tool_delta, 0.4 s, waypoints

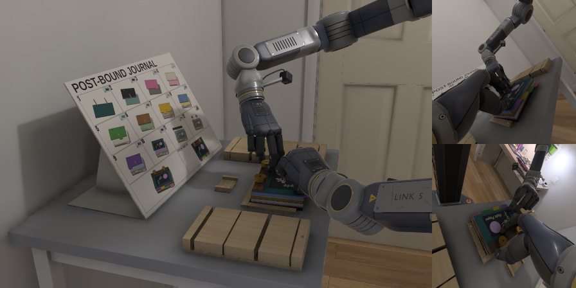R 107 360 865, 0 100 0, 30 0 -95, 41, tips 15 18 124, 23 74 125, 7 74 125, -10 40 66, -21 39 59. L 153 359 755, -19 70 69, 19 72 -67, 11, tips 15 -35 123, 23 -61 125, 6 -60 125, -10 -40 66, -21 -39 60. Base. Camera 414, -1 34 94, 100 3 0

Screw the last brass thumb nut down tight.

R499500500501500416501t501500500i500501501m500501500r500500500l500500500 L498507505498500500528t501528503i500500501m500500501r500500499l500500501 B500500500
